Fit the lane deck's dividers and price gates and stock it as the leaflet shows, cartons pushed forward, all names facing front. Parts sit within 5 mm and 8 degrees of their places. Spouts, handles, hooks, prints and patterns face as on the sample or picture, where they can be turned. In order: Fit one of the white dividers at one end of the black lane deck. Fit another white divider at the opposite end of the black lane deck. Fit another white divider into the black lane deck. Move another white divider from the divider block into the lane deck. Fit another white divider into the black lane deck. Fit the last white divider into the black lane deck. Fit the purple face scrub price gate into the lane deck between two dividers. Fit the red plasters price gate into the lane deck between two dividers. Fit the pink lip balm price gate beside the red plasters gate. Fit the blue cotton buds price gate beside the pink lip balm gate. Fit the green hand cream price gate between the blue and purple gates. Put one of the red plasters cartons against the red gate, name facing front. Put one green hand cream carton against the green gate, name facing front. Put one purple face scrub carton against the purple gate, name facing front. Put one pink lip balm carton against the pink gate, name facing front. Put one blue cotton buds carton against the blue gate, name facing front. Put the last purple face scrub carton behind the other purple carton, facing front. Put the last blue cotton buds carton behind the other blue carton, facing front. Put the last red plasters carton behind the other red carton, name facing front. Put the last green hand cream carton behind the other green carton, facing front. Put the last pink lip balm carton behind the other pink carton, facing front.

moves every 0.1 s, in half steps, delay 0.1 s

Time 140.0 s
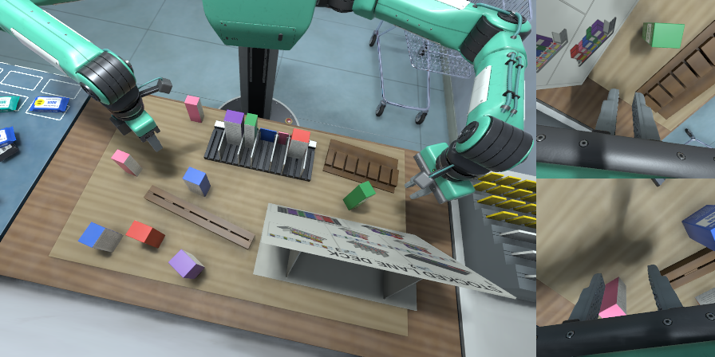C567 R425650329501600500579499438053e354594393 L596637298500600500472500596017e637595380

R420512472499456502500
R448506482500472500500
R475502492500486500500
R493498496
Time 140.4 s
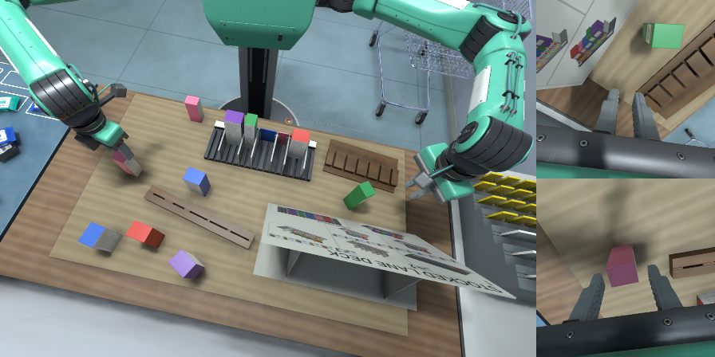C567 R410653324501600500592499462053e351597397 L596637298500600500472500596017e637595380

hold
hold
hold
hold
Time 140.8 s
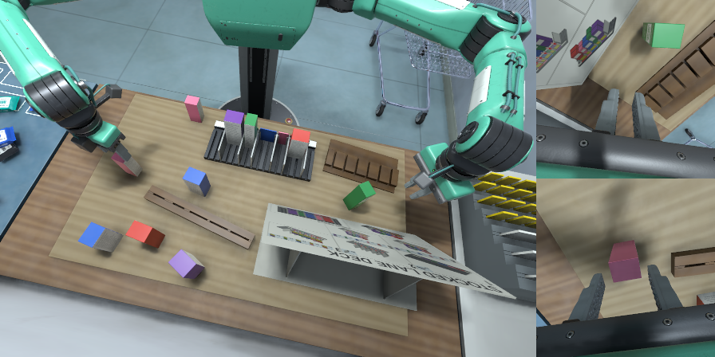C567 R410653323501600500593499463053e351597396 L596637298500600500472500596017e637595380

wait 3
R501498503
hold
hold
R501510503499500502497
R501526503499500502496
R501542503
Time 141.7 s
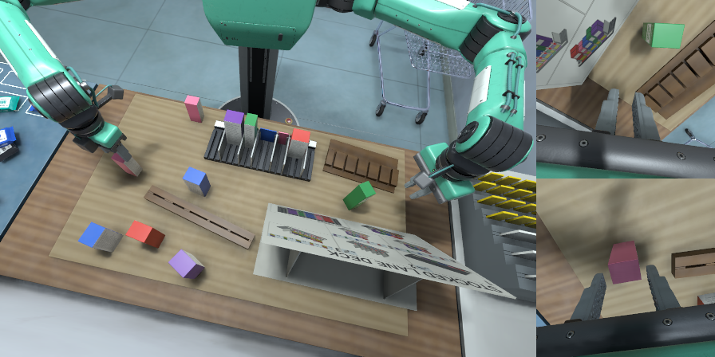C567 R410656323500600500593500463049e351598396 L596637298500600500472500596017e637595380

R501546503500500500497e504508493
R501530503e503504495
R501508503498500499497
hold
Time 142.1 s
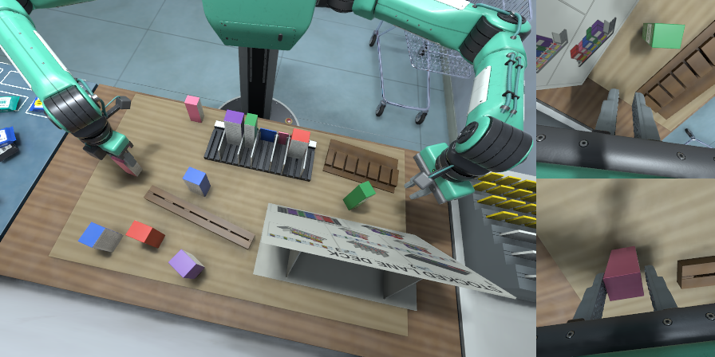C567 R410663323500600500593500463043e351599396 L596637298500600500472500596017e637595380

R498498504500500500497
hold
R499498502500500500497
hold
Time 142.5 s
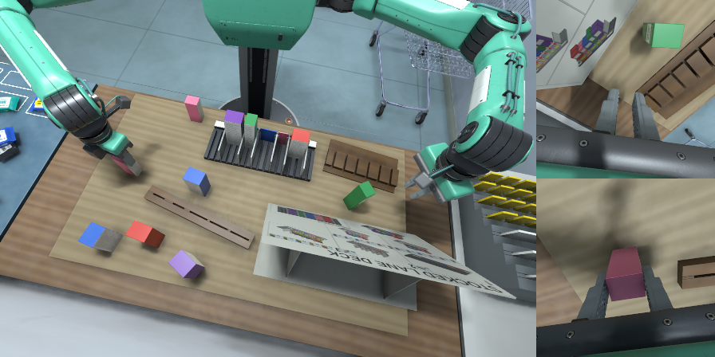C567 R410663323500600500593500463038e351599396 L596637298500600500472500596017e637595380

hold
R501498503
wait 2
R501488503
R502474501
R508444502500504500500
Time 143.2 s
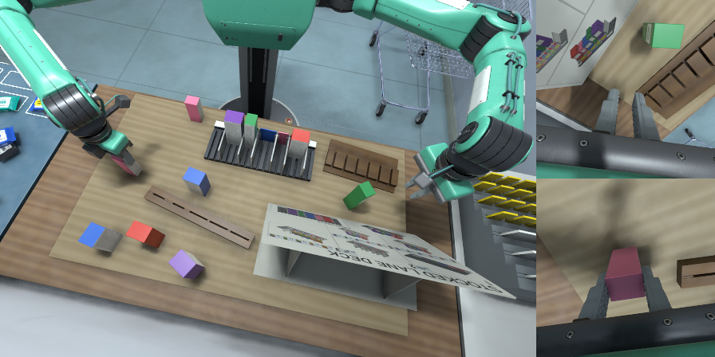C567 R410660323500600500593500463038e351598396 L596637298500600500472500596017e637595380

R522418505500508500500
R548404511500516500500
R573402515499524502500e528454467
R589408519500530500500e540448458
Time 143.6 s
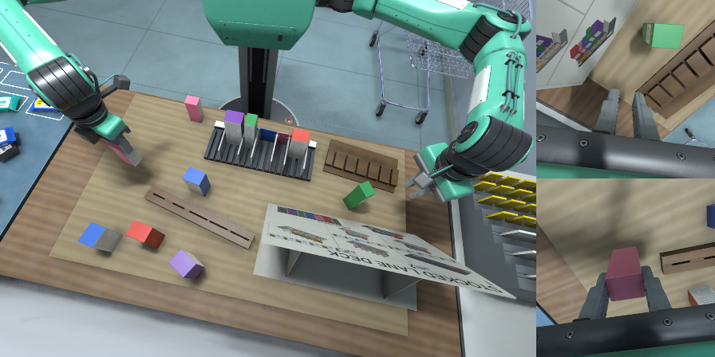C567 R420641325500600499588500452038e355591392 L596637298500600500472500596017e637595380

R597416521500534500500e546450454
R604432522500538500500e553454449
R612446522500542500500e562454444
R618468525500542500500e568462443
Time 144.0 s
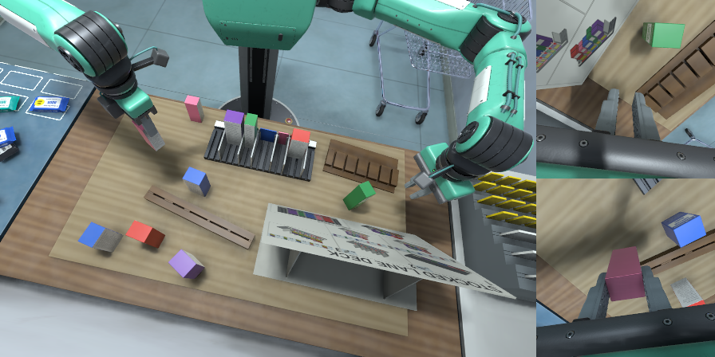C567 R443626330499600499571500429038e366580382 L596637298500600500472500596017e637595380

R621488526501544498500e574466444
R620498525499544497500
R620498525498544499500
R620498525500542500500
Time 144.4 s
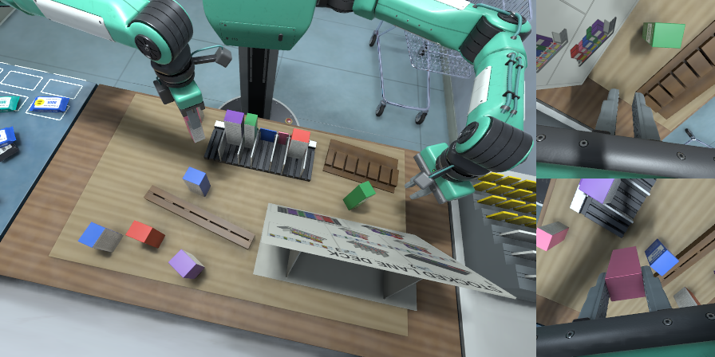C567 R469625335499600499544500410038e383573370 L596637298500600500472500596017e637595380

R620500525501544498500e597470455
R618500525499544497500e600468464
R618498525498542499500
R618498525499542497500
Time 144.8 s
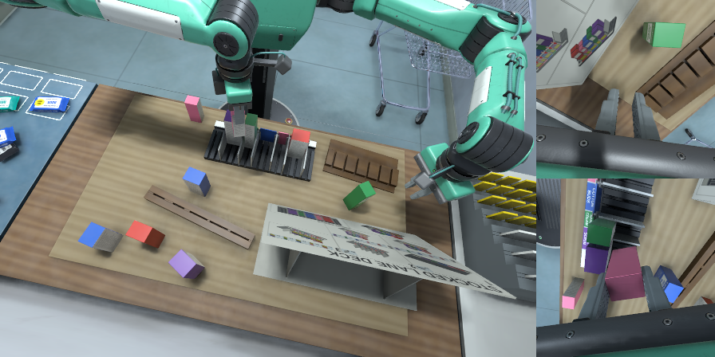C567 R496625340499600499513499401038e406566362 L597637298500600500472500596017e637595380

R613502524499542497500
R597514521500538500500
R577526517500530500500e578498488
R547528513499518497500e551502493
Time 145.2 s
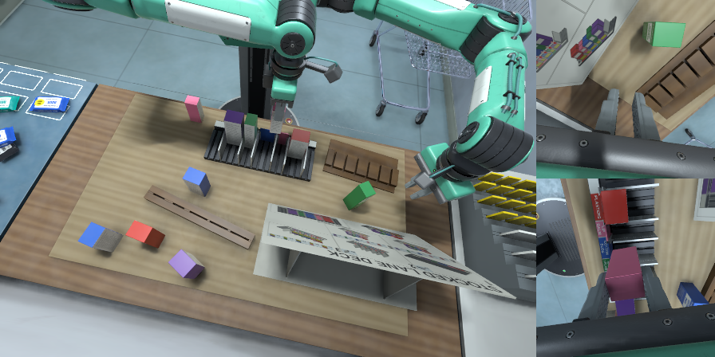C567 R518628345499600500485500401038e426563358 L597637298500600500472500596017e637595380

R521518506499508497500
R503508504
hold
hold
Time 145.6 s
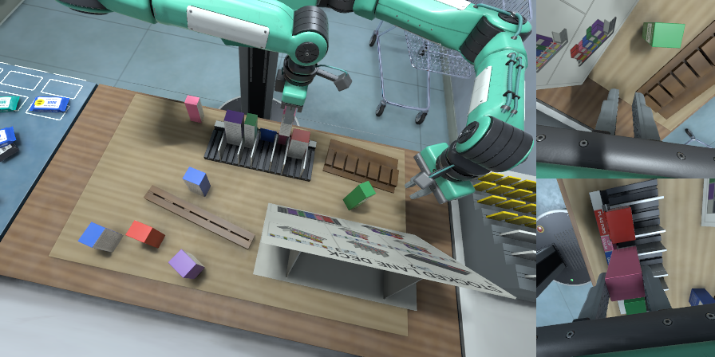C567 R521631345500600500482500402038e429564358 L596637298500600500472500596017e637595380

hold
hold
hold
hold
R495498502
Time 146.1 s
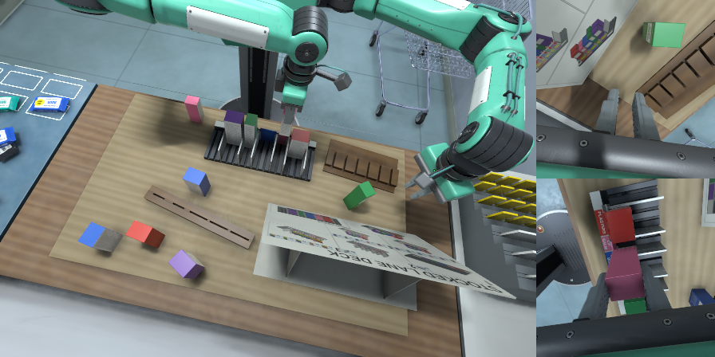C567 R521631345500600500482500402038e429564358 L597637298500600500472500596017e637595380

hold
R496498503
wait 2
R497506501
R498516499
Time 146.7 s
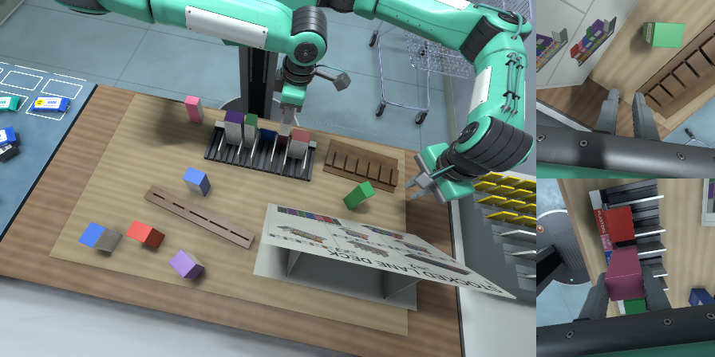C567 R521631345500600500482500402038e429564358 L597637298500600500472500596017e637595380

R498536499
R497554501
R499572502
R499578502
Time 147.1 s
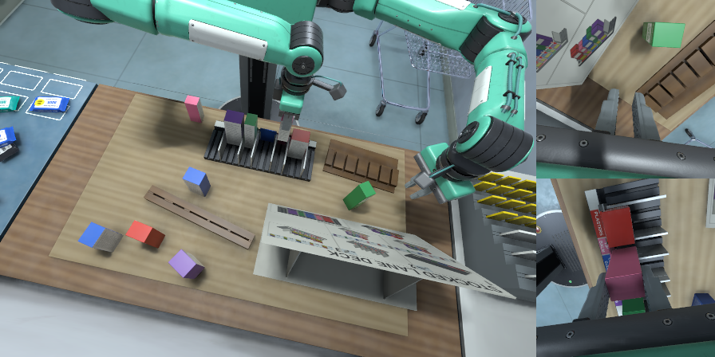C567 R521641345500600500482500402038e430570355 L597637298500600500472500596017e637595380

R498572504500500500500
R497560505
R497542505
R499524506
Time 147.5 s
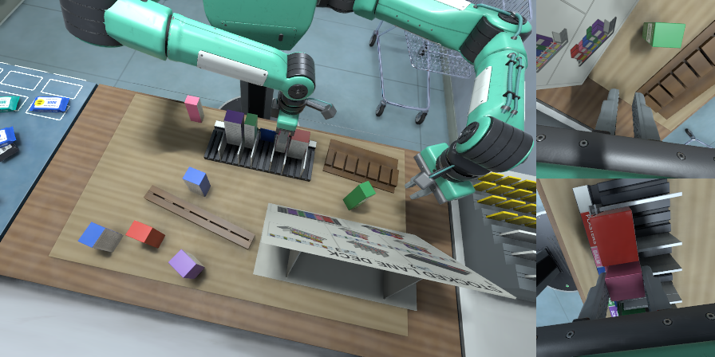C567 R521656345500600500482500402038e431576352 L597637298500600500472500596017e637595380

R498510504
hold
hold
R497500501500502500514
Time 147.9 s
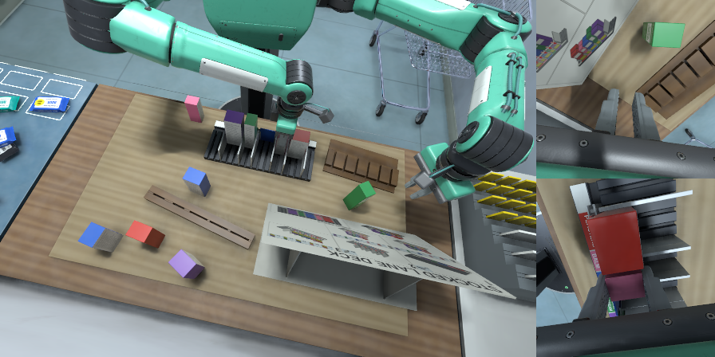C567 R521659345500600500482500402038e431577352 L597637298500600500472500596017e637595380

hold
hold
hold
hold
hold
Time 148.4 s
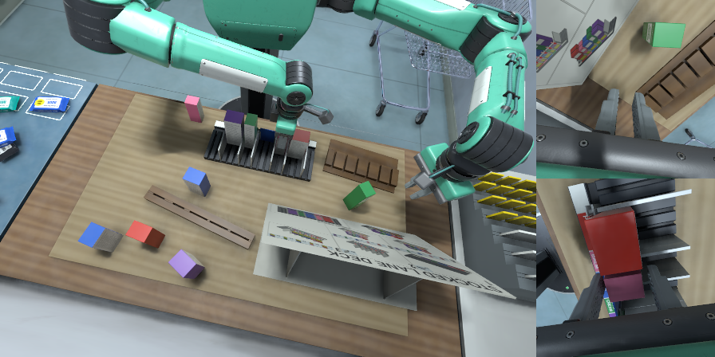C567 R521659345500600500481500402052e431577352 L597637298500600500472500596017e637595380

R499486502
R499472502
R499446502e497472510
R495426502e493462514
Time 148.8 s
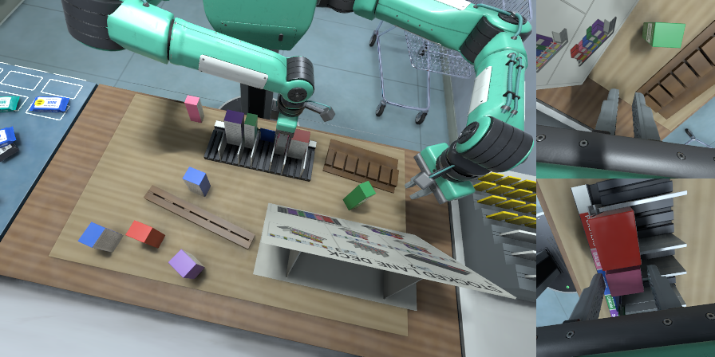C567 R521653345500600500481500402052e431574353 L597637298500600500472500596017e637595380

R480430494
R462448483500502500500
R433470463500506500500
R408490451500508500500
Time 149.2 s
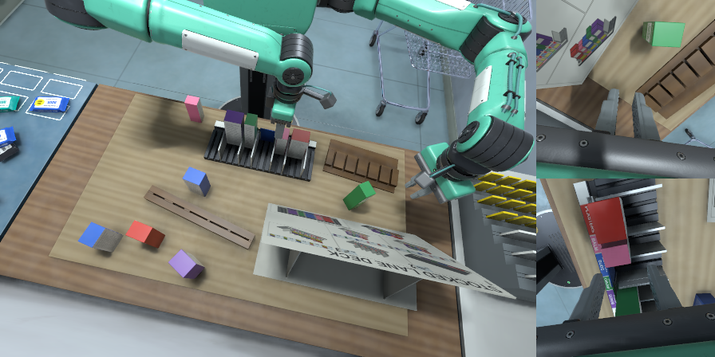C567 R513641341500600500479500402052e422569356 L597637298500600500472500596017e637595380

R396498444500508500500
R392500442500508500500
R392506442500508500500e425514520
R392516442500510500500
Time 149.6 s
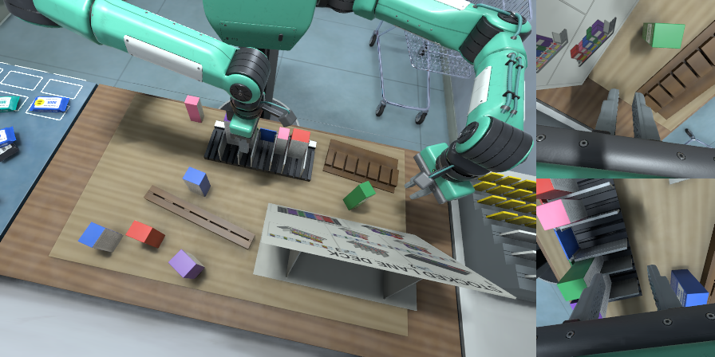C567 R490642327500600500473500404052e403572360 L596637298500600500472500596017e637595380

R393528441499510502500
R392538442499508502500
R405536449498508499500
R424528461498506499500
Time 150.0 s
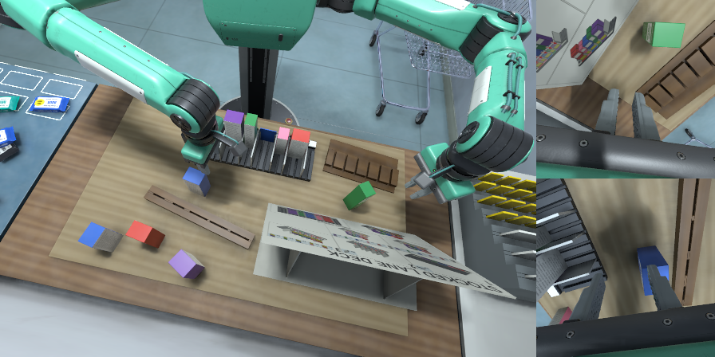C567 R468649315500600500466500406052e389578364 L596637298500600500472500596017e637595380

R450518474
R476506490499502502500
R490500497
hold
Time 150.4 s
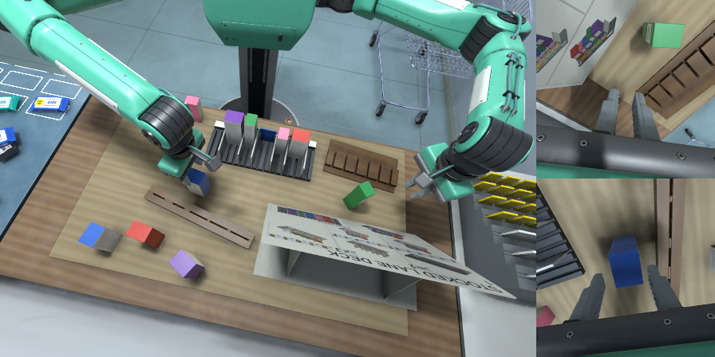C567 R461652311500600500465500406052e386581365 L597637298500600500472500596017e637595380

hold
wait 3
R501498503
hold
hold
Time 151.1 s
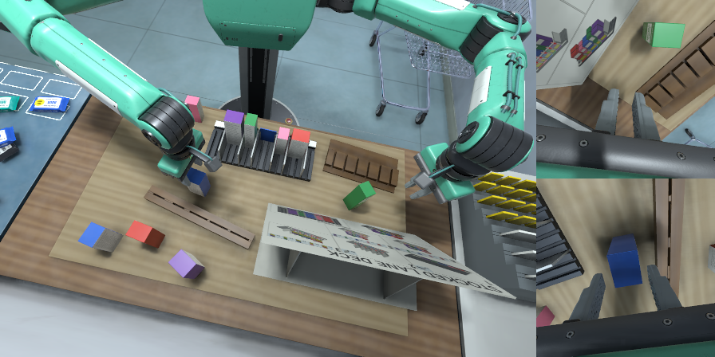C567 R461652311500600499465499406052e386581365 L597637298500600500472500596017e637595380

R499498502
hold
R499500502500500500497e506498496
R499512502e507502495
R499526502501500498497
R499542502
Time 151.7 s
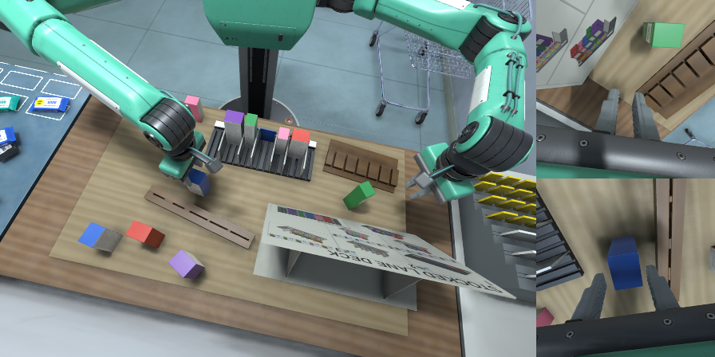C567 R461655311500600500465500406046e387581365 L597637298500600500472500596017e637595380

R497550501500500500497
R498534504
R499510502500500500497
hold
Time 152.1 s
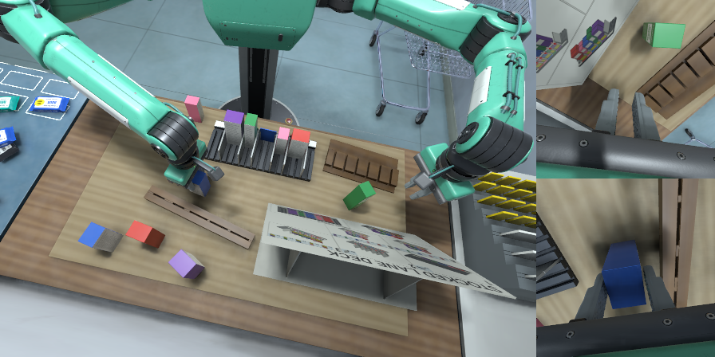C567 R461662310500600500465500406040e387585364 L596637298500600500472500596017e637595380

R498498504498500499497
hold
R499498502500500500500
hold
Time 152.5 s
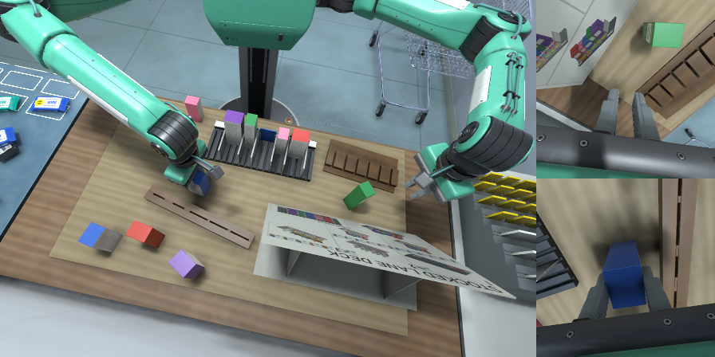C567 R461662311500600500465500406038e387585364 L597637298500600500472500596017e637595380

hold
hold
R498488504
R500474504
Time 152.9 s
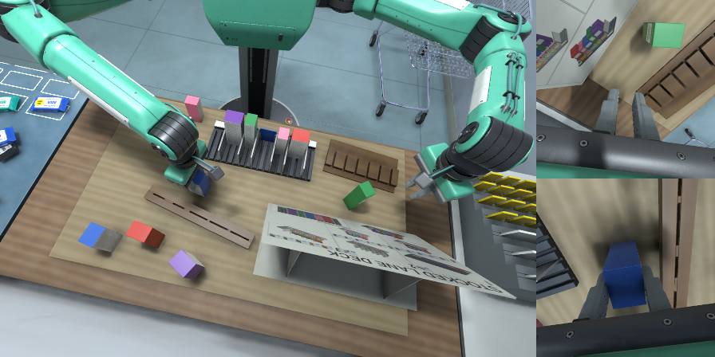C567 R461661311500600500465500406038e387585364 L596637298500600500472500596017e637595380

R507444508500498500500
R519418516
R541404534500496500500e521450504
R562404550500494500500e530446502
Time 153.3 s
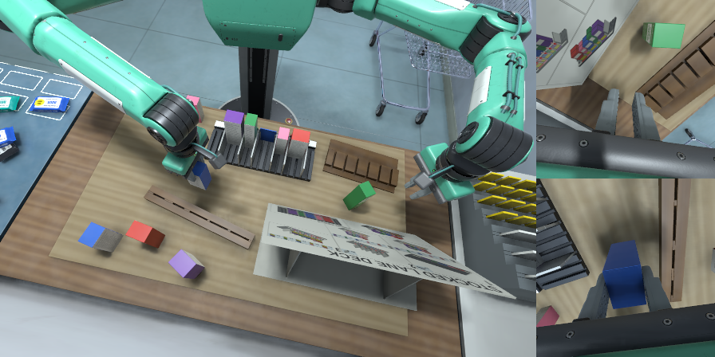C567 R466646314500600500466500406038e388577365 L596637298500600500472500596017e637595380

R574408558500492500500e539450498
R578414563500492500500e547452497
R583426565500490500500e552456495
R588440570500490500500e558462492
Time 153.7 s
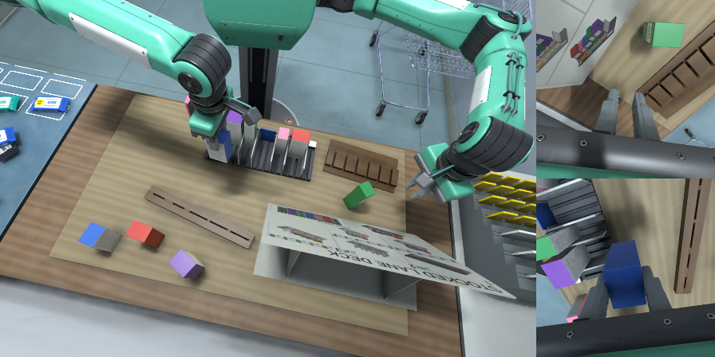C567 R483628327500600499472499404038e398565365 L597637298500600500472500596017e637595380

R592462574500490500500e565468488
R590482573501490498500e568478486
R581494566501492498500e565486488
R566500554500494500500
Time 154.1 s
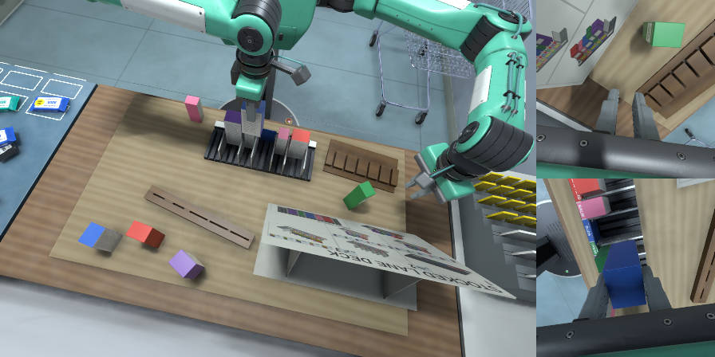C567 R503623343500600500479500402038e412559363 L597637298500600500472500596017e637595380

R543504535
R519508519501498498500
hold
R498502504
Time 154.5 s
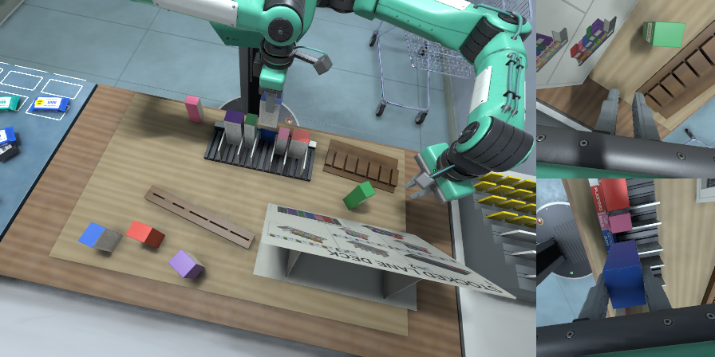C567 R509624348500600500481500402038e417559362 L597637298500600500472500596017e637595380

R499498502
hold
R499498502
R496506500497498501500
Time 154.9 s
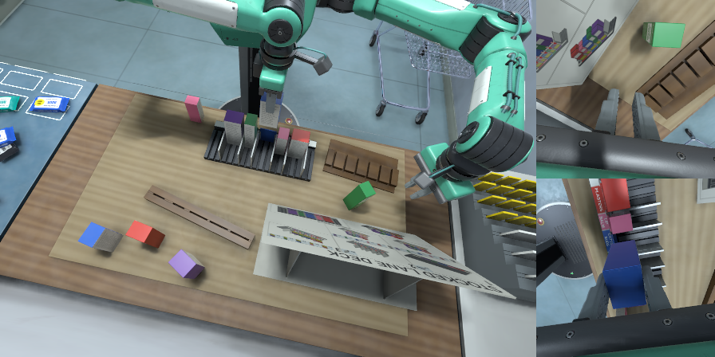C567 R509624348500600500481500402038e417559362 L597637298500600500472500596017e637595380

R495518497
R496540498
R497566501
R499588502
